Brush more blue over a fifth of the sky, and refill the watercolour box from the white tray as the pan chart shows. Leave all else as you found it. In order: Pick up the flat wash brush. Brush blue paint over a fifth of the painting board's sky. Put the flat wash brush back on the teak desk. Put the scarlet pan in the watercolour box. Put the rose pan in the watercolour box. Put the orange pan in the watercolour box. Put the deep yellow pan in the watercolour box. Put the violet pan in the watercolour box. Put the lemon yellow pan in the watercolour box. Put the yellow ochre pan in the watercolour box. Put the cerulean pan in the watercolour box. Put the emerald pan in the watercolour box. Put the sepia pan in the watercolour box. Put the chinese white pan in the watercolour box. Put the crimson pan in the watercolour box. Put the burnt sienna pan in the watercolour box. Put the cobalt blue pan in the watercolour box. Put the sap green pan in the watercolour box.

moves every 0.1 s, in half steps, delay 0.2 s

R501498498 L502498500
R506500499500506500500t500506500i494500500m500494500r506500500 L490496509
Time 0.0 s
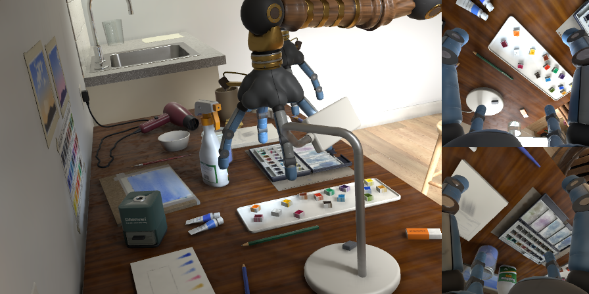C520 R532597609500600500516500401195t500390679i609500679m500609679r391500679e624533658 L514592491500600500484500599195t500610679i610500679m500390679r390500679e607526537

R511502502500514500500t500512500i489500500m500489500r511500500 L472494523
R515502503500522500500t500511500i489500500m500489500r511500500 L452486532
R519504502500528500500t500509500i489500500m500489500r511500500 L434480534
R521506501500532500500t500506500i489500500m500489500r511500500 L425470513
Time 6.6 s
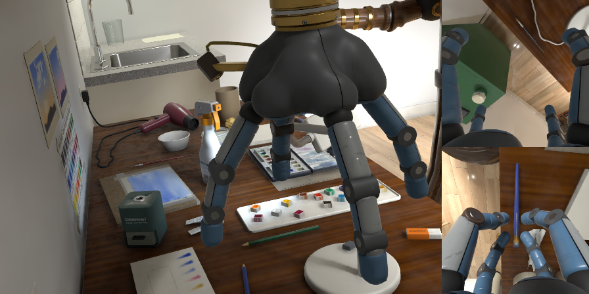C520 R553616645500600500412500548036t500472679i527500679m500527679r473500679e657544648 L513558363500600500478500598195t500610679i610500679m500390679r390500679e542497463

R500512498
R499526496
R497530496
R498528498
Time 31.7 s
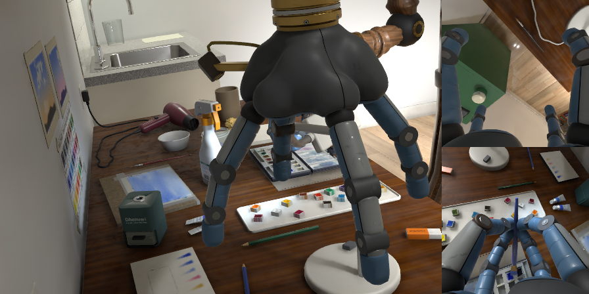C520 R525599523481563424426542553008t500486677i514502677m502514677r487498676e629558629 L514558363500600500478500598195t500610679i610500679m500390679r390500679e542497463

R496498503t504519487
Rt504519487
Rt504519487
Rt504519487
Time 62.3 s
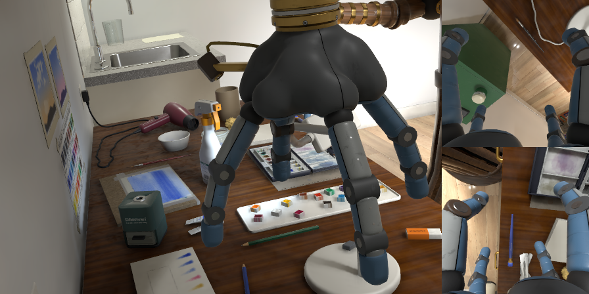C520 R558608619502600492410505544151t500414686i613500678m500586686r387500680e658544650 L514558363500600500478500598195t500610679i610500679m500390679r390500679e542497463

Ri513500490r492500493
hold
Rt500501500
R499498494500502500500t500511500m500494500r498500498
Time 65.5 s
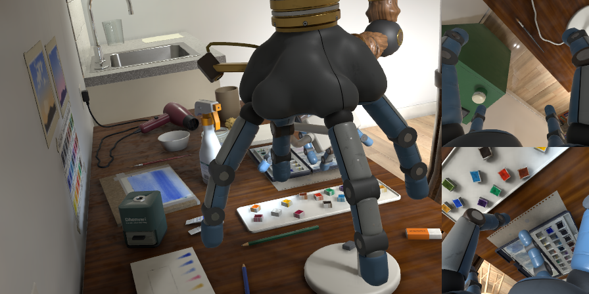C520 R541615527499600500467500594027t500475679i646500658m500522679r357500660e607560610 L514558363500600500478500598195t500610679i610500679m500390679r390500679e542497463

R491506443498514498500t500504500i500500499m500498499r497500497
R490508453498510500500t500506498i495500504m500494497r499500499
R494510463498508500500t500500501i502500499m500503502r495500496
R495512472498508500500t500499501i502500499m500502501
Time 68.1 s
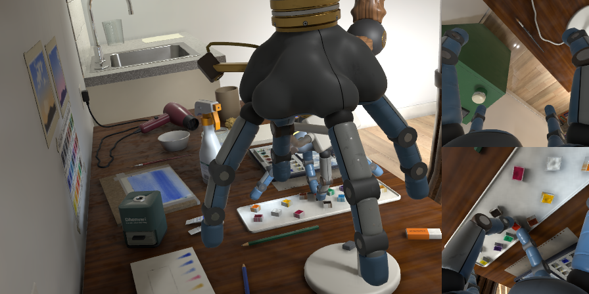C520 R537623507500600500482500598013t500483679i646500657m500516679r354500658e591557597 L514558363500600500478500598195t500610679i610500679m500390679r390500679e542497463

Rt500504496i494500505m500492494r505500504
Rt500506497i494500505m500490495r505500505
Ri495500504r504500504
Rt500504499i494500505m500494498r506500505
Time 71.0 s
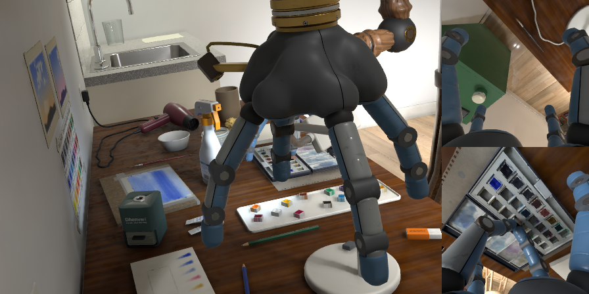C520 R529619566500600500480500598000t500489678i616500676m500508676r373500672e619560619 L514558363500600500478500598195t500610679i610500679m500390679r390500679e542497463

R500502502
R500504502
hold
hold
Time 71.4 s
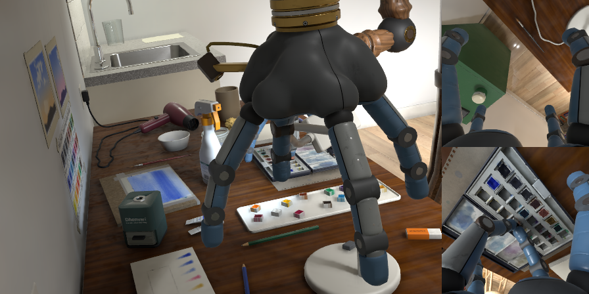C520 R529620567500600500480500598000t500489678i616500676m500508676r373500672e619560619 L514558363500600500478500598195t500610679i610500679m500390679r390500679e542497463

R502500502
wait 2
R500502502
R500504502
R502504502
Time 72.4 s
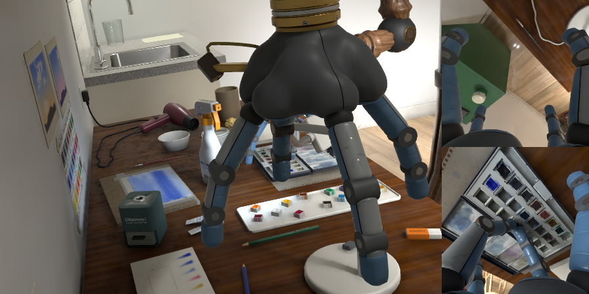C520 R529622567500600500480500598000t500489678i616500676m500508676r373500672e619560619 L514558363500600500478500598195t500610679i610500679m500390679r390500679e542497463

Rt500509494i502500499m500488492r495500497
Rt500502498i512500494m500498497
Rt500494500i523500487m500508501r488500491
Rt500491501i521500487m500512502r491500493
Rt500490502i516500489m500513504r492500494
Rt500495501i510500492m500508502r490500492
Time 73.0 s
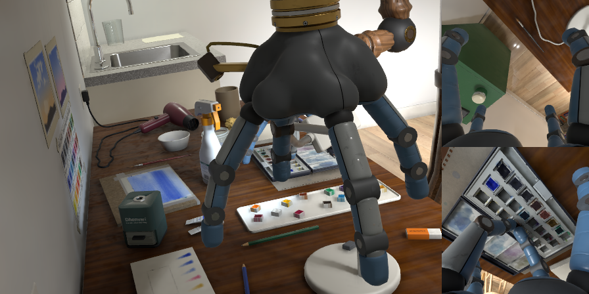C520 R529622567500600500480500598001t500488677i627500671m500509675r368500669e619560619 L514558363500600500478500598195t500610679i610500679m500390679r390500679e542497463

Rm500503501
Ri503500497
R502490500
R504472497
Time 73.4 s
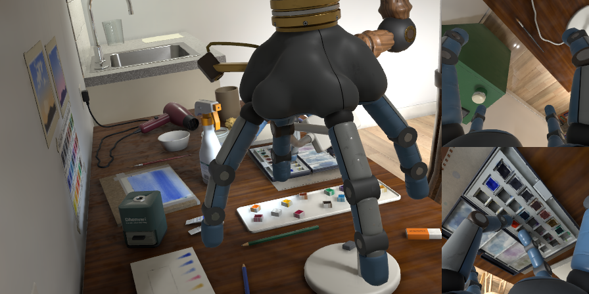C520 R529622567500600500480500598022t500479679i644500659m500521679r357500660e619560619 L514558363500600500478500598195t500610679i610500679m500390679r390500679e542497463

R507466481500498500500
R515474455500496500500
R521486432500496500500r498500498
R523498419500494500500
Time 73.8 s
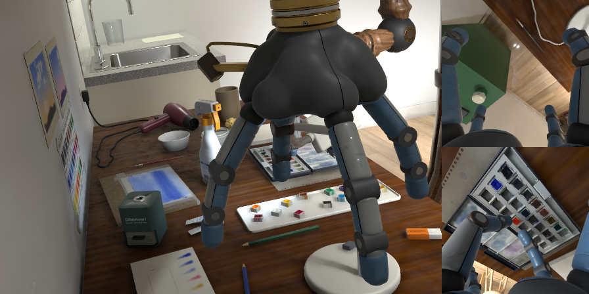C520 R529617565500600500480500598023t500479679i646500658m500521679r356500659e619560619 L514558363500600500478500598195t500610679i610500679m500390679r390500679e542497463

R520504412500492498500
R511500409498492498500r497500497
R509498407498492500500
R509496407498492500500
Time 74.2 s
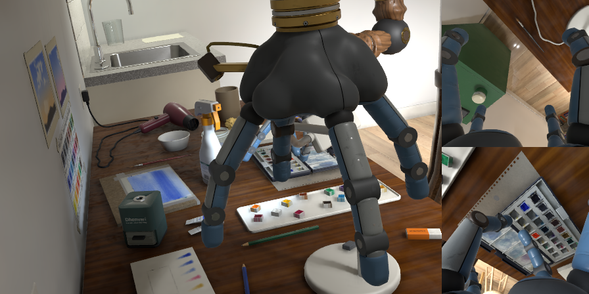C520 R534616547500600501475499597023t500479679i646500658m500521679r356500660e612560615 L514558363500600500478500598195t500610679i610500679m500390679r390500679e542497463

R509496409498492500500
R512498411498494500500
R513500419498496500500
R513502429498496500500
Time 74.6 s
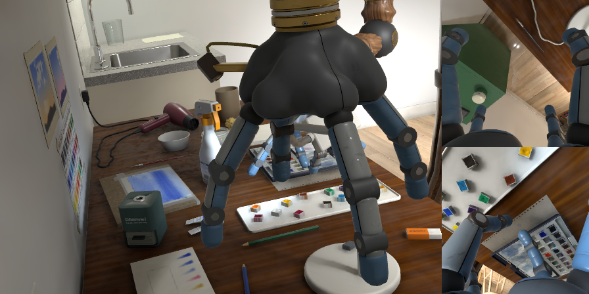C520 R536616526500600501469499595023t500479679i646500658m500521679r356500660e601559607 L514558363500600500478500598195t500610679i610500679m500390679r390500679e542497463

R509508446
R506514465496498499500
R503514483
R501506496
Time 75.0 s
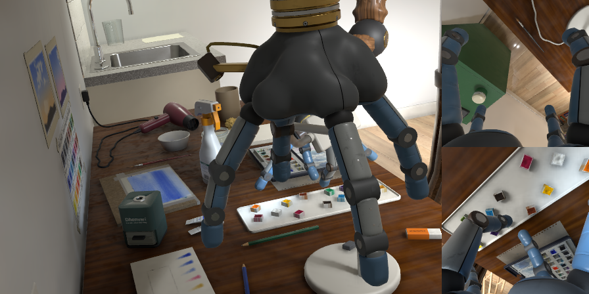C520 R539617510499600502467498594023t500479679i646500657m500521679r356500660e592557598 L514558363500600500478500598195t500610679i610500679m500390679r390500679e542497463

hold
hold
hold
R500504502500492500500
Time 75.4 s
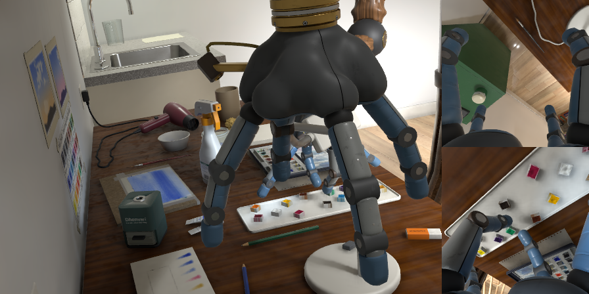C520 R539619507500600500466500594023t500479679i646500657m500521679r356500660e591557597 L514558363500600500478500598195t500610679i610500679m500390679r390500679e542497463

R500512502500486500500
R500518502500490500500
R503520504
R502518502
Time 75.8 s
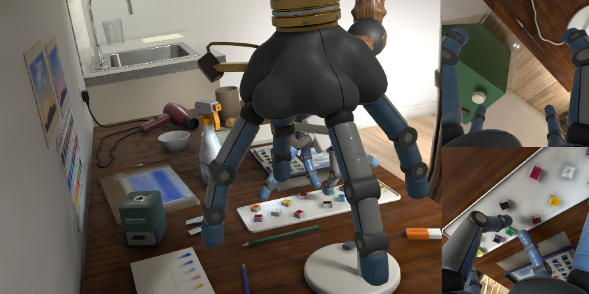C520 R539621507500600500461500592023t500479679i646500657m500521679r356500660e591557597 L514558363500600500478500598195t500610679i610500679m500390679r390500679e542497463

R503512504
R499504506
R500502512
R499502518t500500501
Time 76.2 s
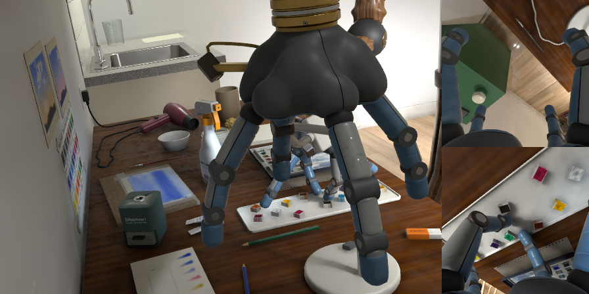C520 R539625507500600500460500591022t500479678i646500657m500521679r356500660e592557597 L514558363500600500478500598195t500610679i610500679m500390679r390500679e542497463

R498502523
R496502525
R496504527
R496504527
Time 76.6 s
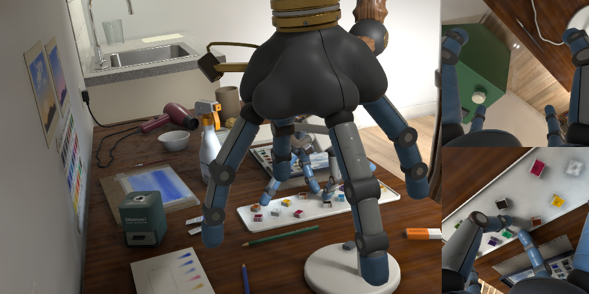C520 R538625510500600500460500591021t500479679i646500657m500520678r356500660e593557599 L514558363500600500478500598195t500610679i610500679m500390679r390500679e542497463

R498504527m500502501
R498504525
R498504523m499502502
R497504521m499503502
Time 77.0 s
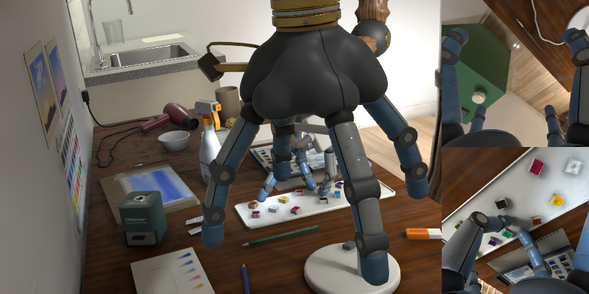C520 R537625515500600500460501591020t500480679i646500657m500520678r356500660e596558602 L514558363500600500478500598195t500610679i610500679m500390679r390500679e542497463

R499502516
Rm499504502
R503498504
R502488502m499505502
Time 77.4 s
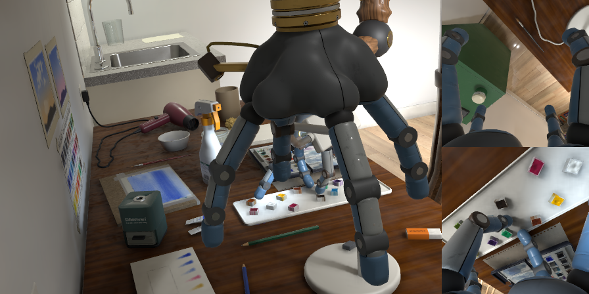C520 R537625518500600500460500591020t500480679i646500657m500519678r356500660e597559603 L514558363500600500478500598195t500610679i610500679m500390679r390500679e542497463

R502478502
R502472502m500501500
R502472502m501498499
R500484502
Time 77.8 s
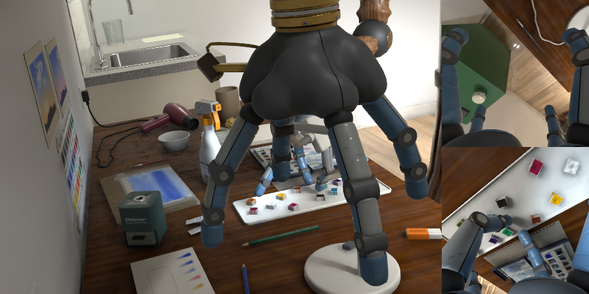C520 R537622518500600500460500592024t500479679i646500657m499523680r356500660e597559603 L514558363500600500478500598195t500610679i610500679m500390679r390500679e542497463

R500494502
hold
hold
R490494491500494500500
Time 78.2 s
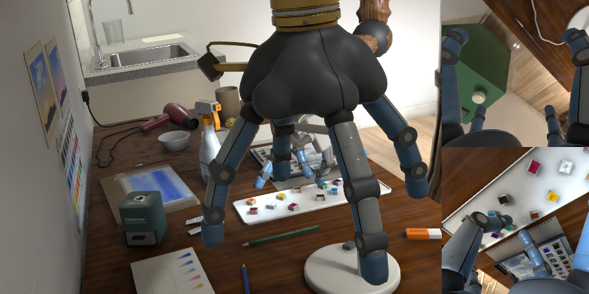C520 R537619518500600500460500592023t500479679i646500657m500521679r356500660e597558603 L514558363500600500478500598195t500610679i610500679m500390679r390500679e542497463

R477492482500486500500
R463494474500482500500
R454500467500478500500
R445502460498476500500
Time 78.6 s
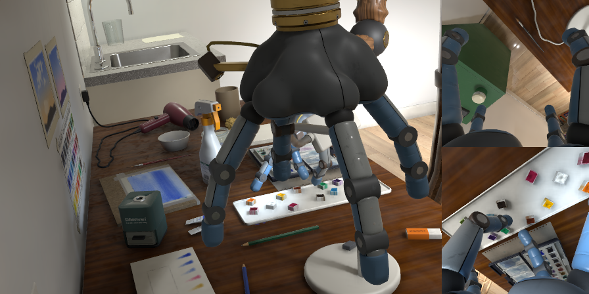C520 R533618515500600501453500588023t500479679i646500658m500521679r356500660e594558601 L514558363500600500478500598195t500610679i610500679m500390679r390500679e542497463

R444504456498474500500
R464496453498474502500
R488490449498480502500
R502500463498486500500
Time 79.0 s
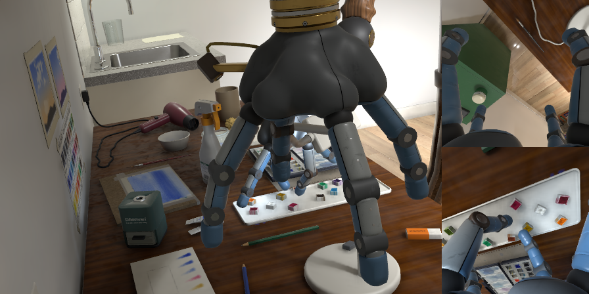C520 R521619506500600501437500578023t500479679i646500657m500521679r356500660e582554593 L514558363500600500478500598195t500610679i610500679m500390679r390500679e542497463

R503512483
R503512495498498500500
hold
R500498502
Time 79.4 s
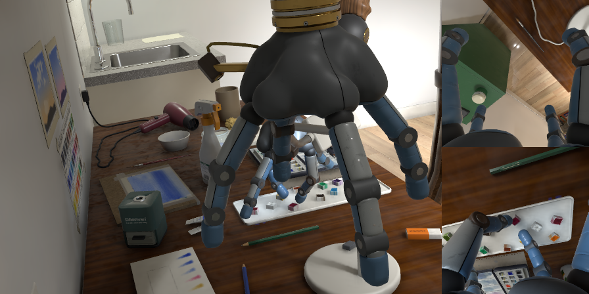C520 R521620498500600501431500572023t500479679i646500657m500521679r356500660e577551587 L514558363500600500478500598195t500610679i610500679m500390679r390500679e542497464

hold
hold
R502504502500498500500
R502510502
R500512502
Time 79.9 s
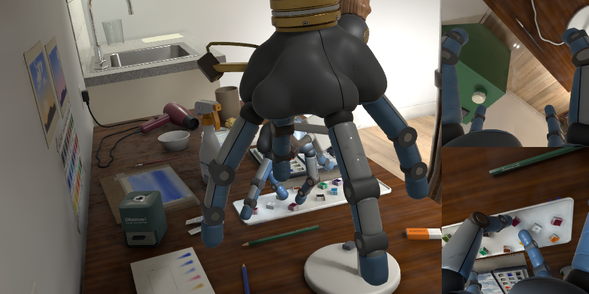C520 R521620498500600500430500572023t500479679i646500657m500521679r356500660e577551587 L514558363500600500478500598195t500610679i610500679m500390679r390500679e542497463

R500510502
R502506502
R502504502
hold
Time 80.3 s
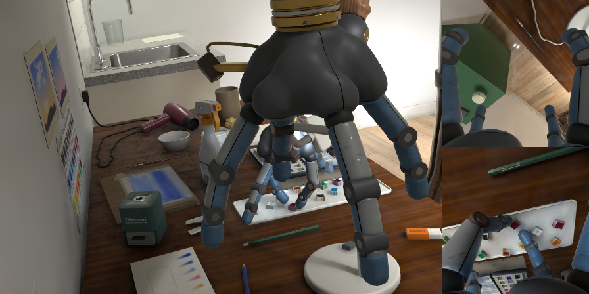C520 R521623498500600500430500571023t500479679i646500657m500521679r356500660e576551587 L514558363500600500478500598195t500610679i610500679m500390679r390500679e542497463

hold
Rt500504500m500496500r498500498
Rt500506500m500494500
Rt500506500
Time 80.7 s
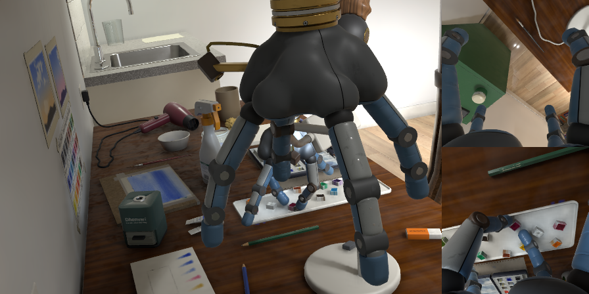C520 R521623498500600500430500571022t500479679i646500657m500521679r356500660e577551587 L514558363500600500478500598195t500610679i610500679m500390679r390500679e542497463

Rt500506499m500494499
Rt500506499m500494499
Rt500502499m500497499
Rt500505497i497500502m500491495r498500498
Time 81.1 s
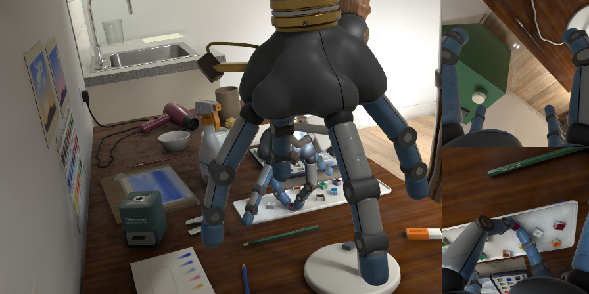C520 R521623498500600500430500571010t500486679i646500657m500516680r357500661e577551587 L514558363500600500478500598195t500610679i610500679m500390679r390500679e542497463

Ri494500505r501500500
Rt500506497m500491495r501500501
Ri496500504r501500501
Rt500503499i494500504m500494497r501500500
Rt500503498i492500506m500493496r502500501
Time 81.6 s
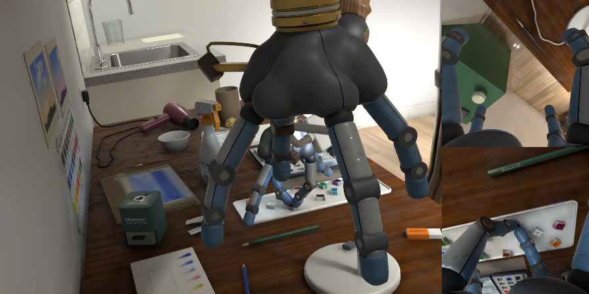C520 R521623498500600500430500571000t500491677i641500661m500510677r361500664e577551587 L514558363500600500478500598195t500610679i610500679m500390679r390500679e542497463

Rt500504498i492500506m500491496r503500502
R500498502t500505497i493500505m500490494r508500505
R501482504500498500500t500506497i492500505m500489494
R499466508t500507496m500489493r508500505
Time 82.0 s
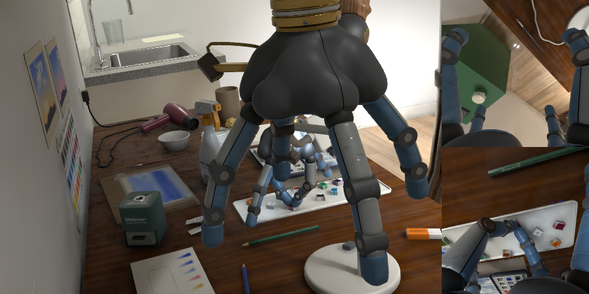C520 R521623498500600500430500571000t500492677i634500667m500510677r363500665e576551587 L514558363500600500478500598195t500610679i610500679m500390679r390500679e542497463

R493464530500492500500t500508495i494500503m500488492r508500505
R483470558500482500500t500509494i494500503m500487491r508500505
R475490581500474500500t500510494i493500503m500486491r509500505
R471508594500470500500i494500503m500485491
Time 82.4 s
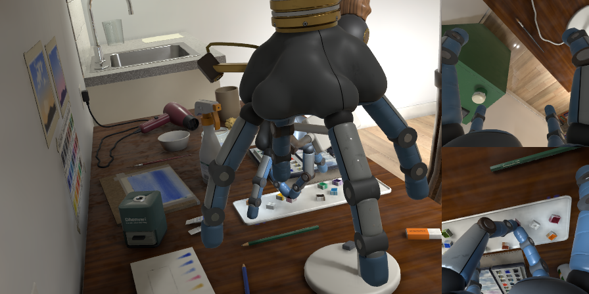C520 R520618501500600500427500569000t500491677i626500672m500509677r372500671e577551589 L514558363500600500478500598195t500610679i610500679m500390679r390500679e542497463

R478514601502468500500i495500503r505500502
R488510601502466500500i496500502r504500502
R502500601502466502500
R514490597502466502500
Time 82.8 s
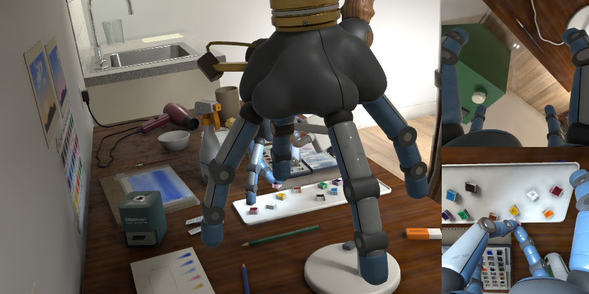C520 R514618520500600499414500551000t500491677i619500675m500509677r381500675e583555599 L514558363500600500478500598195t500610679i610500679m500390679r390500679e542497463

R523482593502464500500
R527478593502464500500
R526480595502464500500
R520486596502464500500
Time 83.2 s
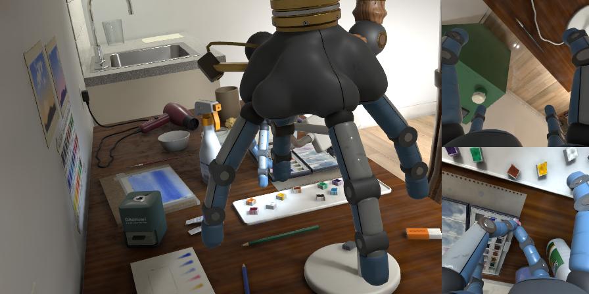C520 R516616542500600499403500526000t500491677i616500677m500508677r383500677e596559608 L514558363500600500478500598195t500610679i610500679m500390679r390500679e542497463

R510492598502466500500
R504500597502466500500
R502512585502470500500
R501524569504478499500
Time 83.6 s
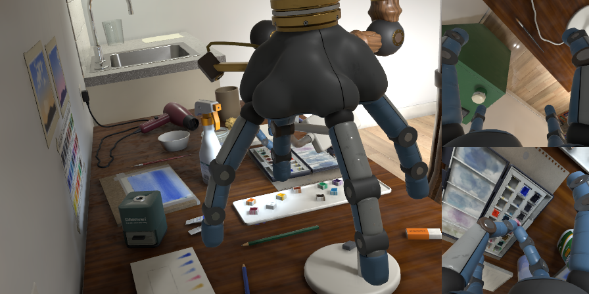C520 R519613563500600499400500498000t500491677i616500677m500508677r383500677e610560614 L514558363500600500478500598195t500610679i610500679m500390679r390500679e542497463

R501530540504488499500
R500530514502496500500
R501518504
R502504502500500502500
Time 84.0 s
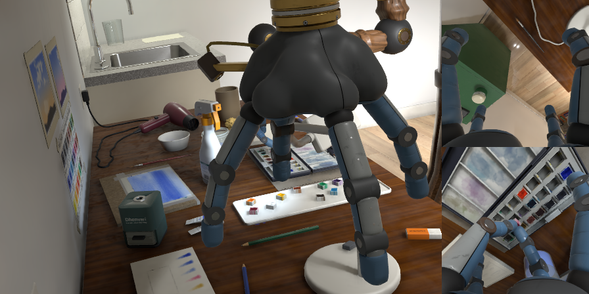C520 R519617577500600500402500480000t500491677i616500677m500508677r383500677e616560616 L514558363500600500478500598195t500610679i610500679m500390679r390500679e542497463

hold
hold
R500502502
R500504502
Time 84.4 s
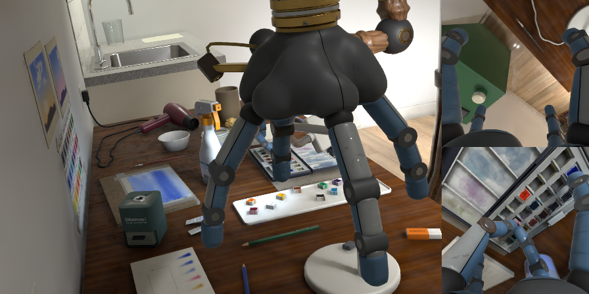C520 R519620577500600500402500480000t500491677i616500677m500508677r383500677e616560616 L514558363500600500478500598195t500610679i610500679m500390679r390500679e542497463

R502504502
R502504502
hold
hold
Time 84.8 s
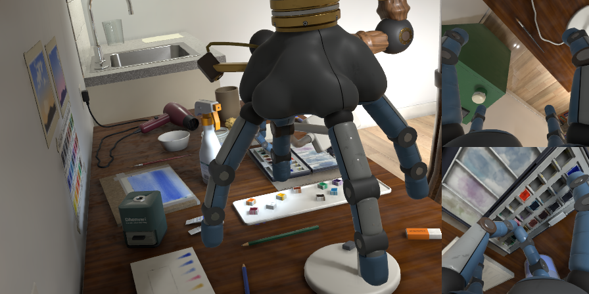C520 R519620577500600500402500480000t500492677i616500677m500508677r383500677e616560616 L514558363500600500478500598195t500610679i610500679m500390679r390500679e542497463

hold
R500500502
R500502502
R500504502
R502504502
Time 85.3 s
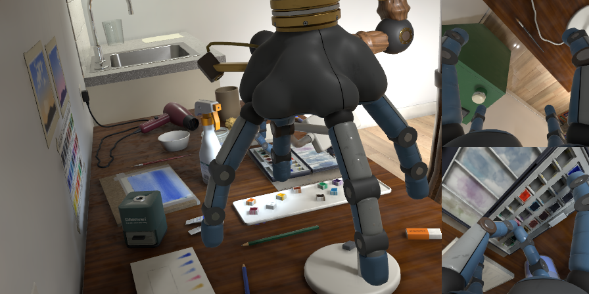C520 R519621577500600500402500480000t500492677i616500677m501508677r383500677e616560616 L514558363500600500478500598195t500610679i610500679m500390679r390500679e542497463

hold
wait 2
Rt500508495i503500499m500489492r498500499
Rt500500498i513500493m500498497r486500493
Rt500491501i521500488m500509501r480500488
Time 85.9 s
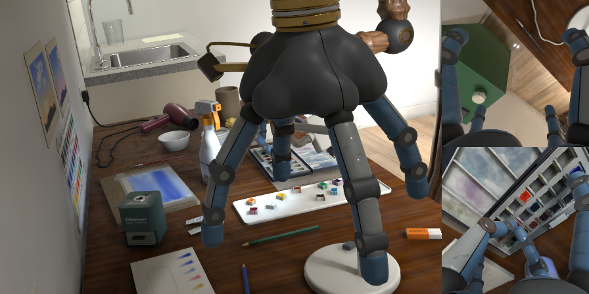C520 R519622577500600500402500480000t500492677i616500677m500508677r383500677e617560616 L514558363500600500478500598195t500610679i610500679m500390679r390500679e542497463

Rt500488502i526500483m500513503r480500488
Rr485500489
Ri510500492r488500490
hold
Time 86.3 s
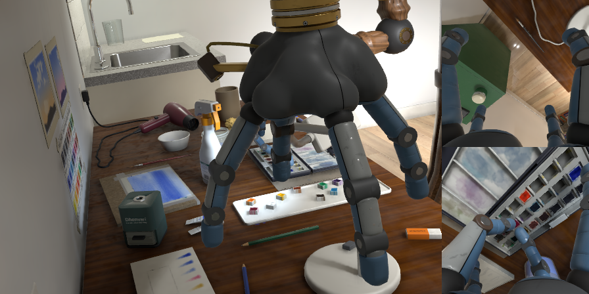C520 R519622577500600500402500480010t500484678i636500666m501514677r366500667e617560616 L514558363500600500478500598195t500610679i610500679m500390679r390500679e542497463

Ri501500499r496500496
R502488498i502500498
R505470491500498500500
R512458474500494500500
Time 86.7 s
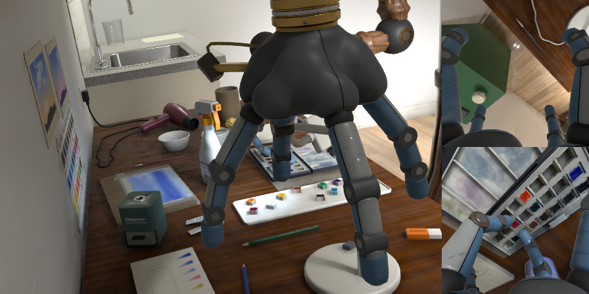C520 R519622577500600500402500480022t500480679i644500659m501521679r355500658e617560616 L514558363500600500478500598195t500610679i610500679m500390679r390500679e542497463

R520458448500488500500
R528464426500484500500
R532470414500480500500
R533476405500478498500
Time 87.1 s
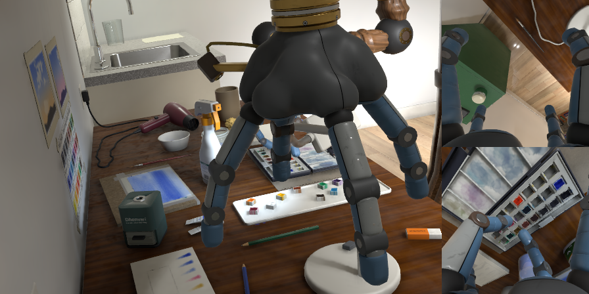C520 R522614570500600500403500475022t500479679i644500659m501521679r354500657e615560615 L514558363500600500478500598195t500610679i610500679m500390679r390500679e542497463

R528480402500476498500
R518486402498476498500
R507494397498474500500
R495502397498472500500
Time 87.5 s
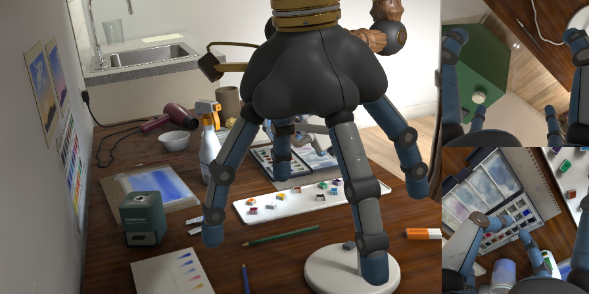C520 R529608550500600501409500460022t500480679i644500659m501521679r354500657e609560613 L514558363500600500478500598195t500610679i610500679m500390679r390500679e542497463

R483508399498472498500
R474514403498470498500
R466518406498470500500
R459520410496472501500
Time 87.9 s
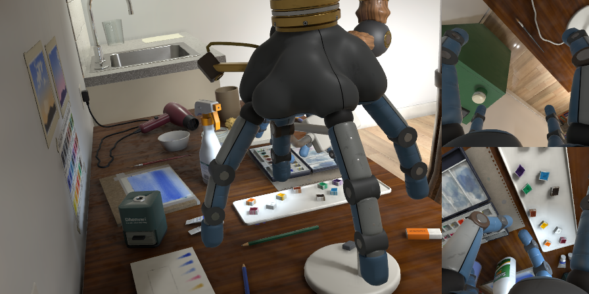C520 R528609526500600501419501442022t500480679i644500659m501521679r354500657e595558604 L514558363500600500478500598195t500610679i610500679m500390679r390500679e542497463

R449522413496472501500
R435520438496474501500
R419514479496478501500
R419508515496486501500
